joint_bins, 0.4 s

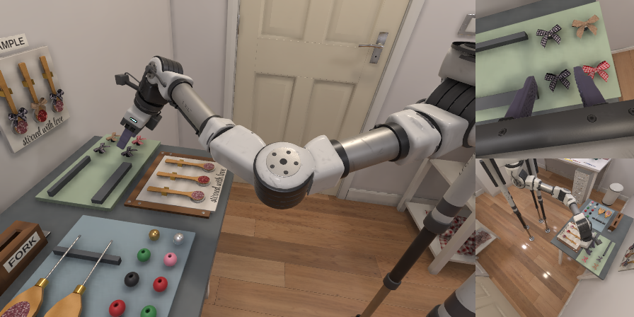R joints -52 73 72 80 133 80 -44, 932 197 74, 51 20 -84, 38 -93 1, 54. Torso joints 599. Base. Camera 387 598 452, 38 -73 -57, -86 -50 7

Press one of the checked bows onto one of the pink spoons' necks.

131 122 133 120 133 118 129 124 128 128 128 128
